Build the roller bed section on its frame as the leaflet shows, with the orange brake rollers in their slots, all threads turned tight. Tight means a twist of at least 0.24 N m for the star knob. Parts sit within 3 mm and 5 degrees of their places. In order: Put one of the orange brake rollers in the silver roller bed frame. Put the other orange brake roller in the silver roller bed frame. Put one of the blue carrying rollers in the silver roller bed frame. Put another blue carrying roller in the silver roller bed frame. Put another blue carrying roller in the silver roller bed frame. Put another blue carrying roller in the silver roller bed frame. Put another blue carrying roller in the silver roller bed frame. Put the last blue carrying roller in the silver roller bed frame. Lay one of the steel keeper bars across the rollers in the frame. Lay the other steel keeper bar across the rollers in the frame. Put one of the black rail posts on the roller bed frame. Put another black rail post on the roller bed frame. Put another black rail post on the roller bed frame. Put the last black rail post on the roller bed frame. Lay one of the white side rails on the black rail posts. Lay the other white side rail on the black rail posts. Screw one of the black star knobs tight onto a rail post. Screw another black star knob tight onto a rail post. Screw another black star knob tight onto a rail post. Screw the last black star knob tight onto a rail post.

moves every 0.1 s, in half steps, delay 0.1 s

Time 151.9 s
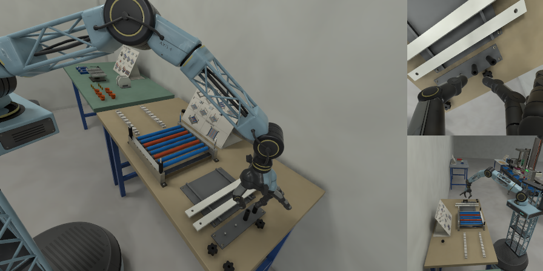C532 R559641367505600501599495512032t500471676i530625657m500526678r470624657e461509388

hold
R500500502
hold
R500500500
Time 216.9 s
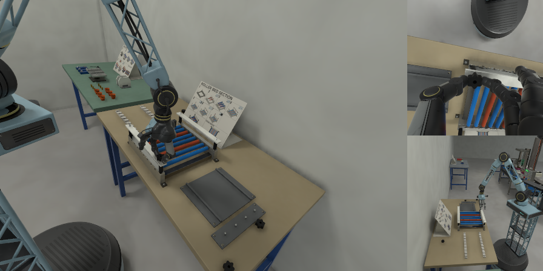C532 R470629408494600505431492572024t500474675i530595676m500522678r470595676e423458381

R498500500500604500500t500518494m500473489
R498500500500586500500t500506498m500490497
R500500502500564500500t500499500m500500501
R500500502500536500500m500501500
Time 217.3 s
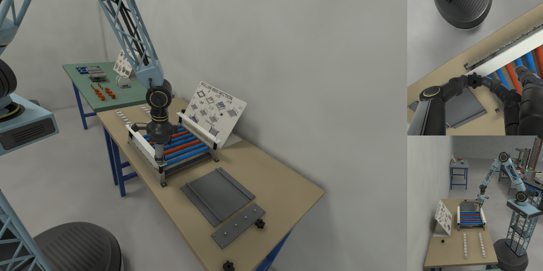C532 R470629408499600508495492600025t500474675i530595676m500522678r470595676e420457388

hold
R499502506492502500500t500500499m500501499
R500500510486500501500t500498500m500503500e495502557
R501500514488498501500t500493500i500510495m500509500r500510495e496502546
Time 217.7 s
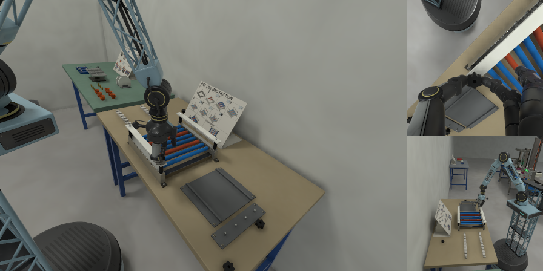C532 R470629408500600504512496599029t500471676i530595676m500524678r470595676e419456396

R500500508494498499500t500494500i500517491m500508500r500517491e499502521
R497500505t500496500i500517490r500517490
R494500508i500516489r500516489
R483500514t500499500i500514489r500514489
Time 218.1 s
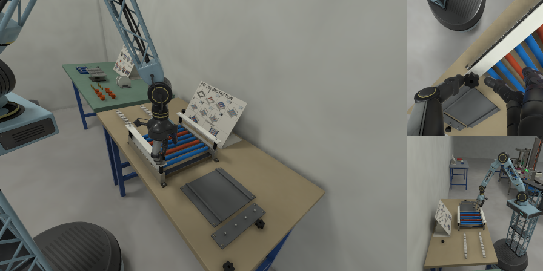C532 R470629410500600500511500599044t500464676i530610668m500531678r470611668e418456399

R473500518t500501500r500511491
R474500531t500503499i500507495r500507494
R483500541t500505499r500504497
R500500545t500506499i500502499
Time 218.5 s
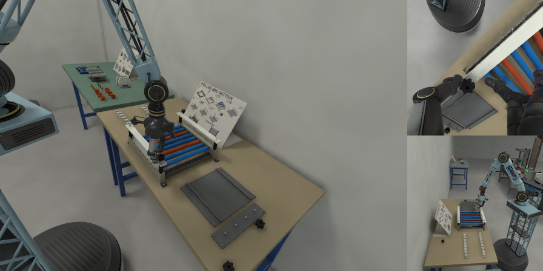C532 R466629413500600500511500599048t500460676i530623658m500532678r470622658e417455401

R518500543t500508499
R537500535t500509499
R552500521
R557500497t500504499
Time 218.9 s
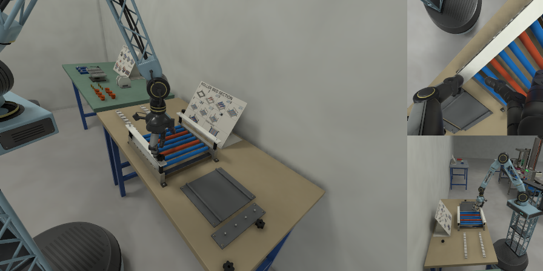C532 R466629422500600500512500599043t500465676i530624658m500532678r470625657e417457406

R546502479t500499500
R531500464t500497501
R517502457t500494502
R499502453t500492502i500501499
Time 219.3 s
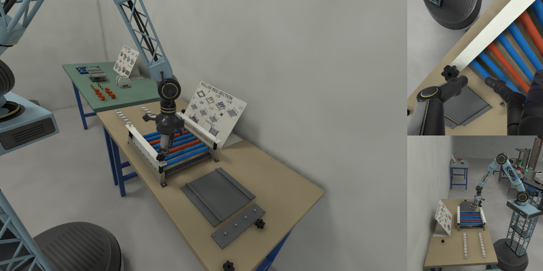C532 R476629419500600500511500599036t500473674i530624658m500532678r470625657e421459403

R481502455t500490502
R465500465t500489502
R450502479t500489502
R449502501t500493501
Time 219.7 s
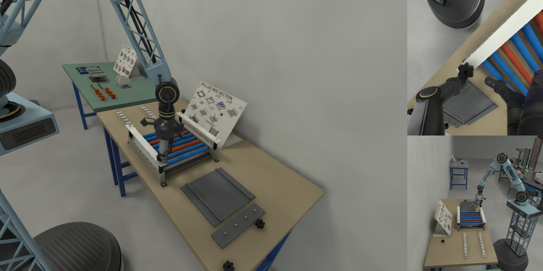C532 R474629411500600500511500599043t500466676i530623658m500532678r470625657e420458399

R457500518t500497501
R470500531t500501500
R482500539t500503500
R500500543t500506499
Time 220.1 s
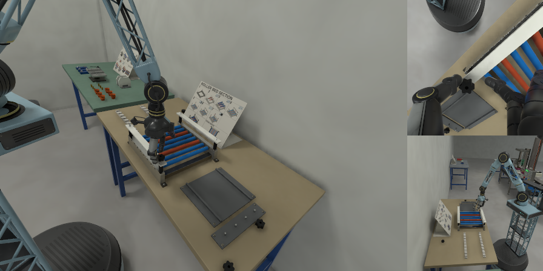C532 R465629415500600500511500599051t500458677i530623658m500532678r470625657e416455402

R518500543t500508499
R536500533t500509498
R550500519t500510498
R561500498
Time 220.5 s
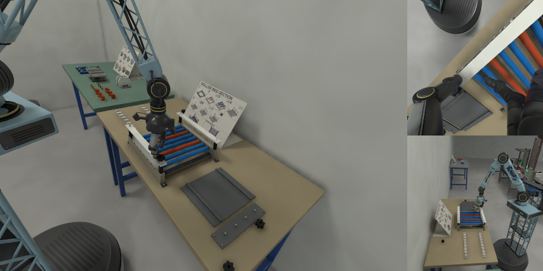C532 R467629423500600500513500599043t500465676i530623658m500532678r470625657e418457406

R550502478
R533502464t500498501
R516500455t500495501
R501502452t500493502
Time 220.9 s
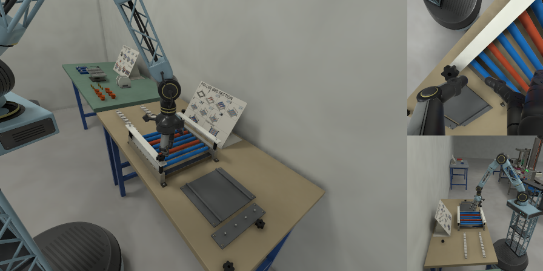C532 R476629420500600500511500599036t500472674i530623658m500532678r470625657e421459404

R481502453t500490502
R465502465t500489502
R452502478t500488502
R463500492t500492501
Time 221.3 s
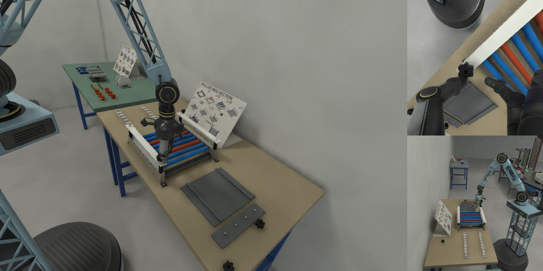C532 R475629411500600500510500599042t500467675i530623658m500532678r470625657e420458399

R485500499t500497501
hold
R500500498t500501500
Rt500504499
